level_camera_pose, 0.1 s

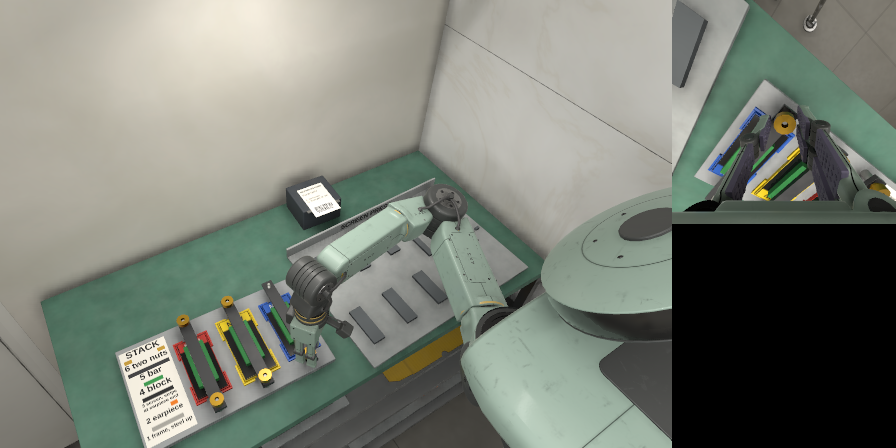R -16 953 518, -1 100 0, -36 0 -93, 33. Base. Camera 1021, 3 73 68, 100 -4 0
R496738379499600500464500407033 B500500500

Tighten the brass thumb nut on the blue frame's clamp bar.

R496738380500600500512500401033
